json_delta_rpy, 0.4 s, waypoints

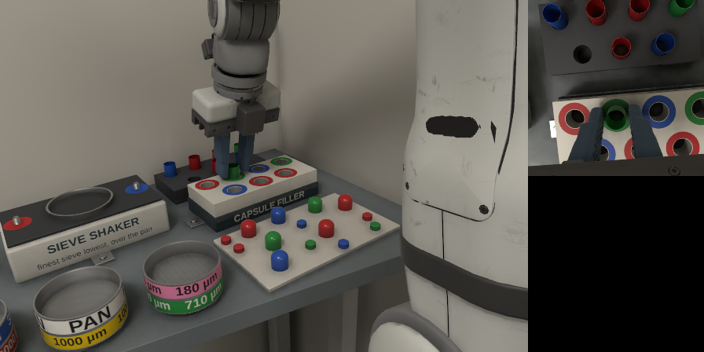R 492 -60 61, 26 1 -97, 3 -100 0, 25. Camera -38 210 305, 78 -47 -41, -54 -84 -5

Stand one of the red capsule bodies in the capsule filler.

{"arm": {"position": {"x": 1.0, "y": -0.4, "z": 10.0}, "grip": 0.30}}
